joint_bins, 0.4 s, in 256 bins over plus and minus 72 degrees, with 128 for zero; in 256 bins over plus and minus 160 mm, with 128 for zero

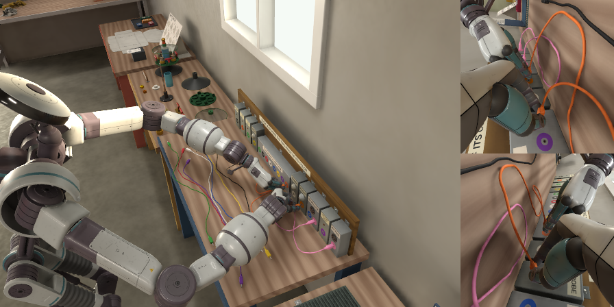R joints 80 43 -58 78 89 -34 -91, 946 -215 52, 77 0 -63, 2 100 3, 0, tips 21 44 153, 24 71 155, 9 56 79. L joints 99 24 -91 76 58 -19 -41, 947 -78 53, 79 -4 -61, 3 100 -3, 0, tips 22 -44 153, 24 -73 156, 9 -56 80. Torso joints 461. Base. Camera 375 -1187 1194, 24 76 -61, 93 -35 -7

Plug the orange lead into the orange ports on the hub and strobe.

128 126 129 125 129 127 125 0 130 144 120 131 111 119 128 127 128 129 127 126 125 133 130 125 0 128 121 126 129 134 126 128 129 128 128 128 128 128
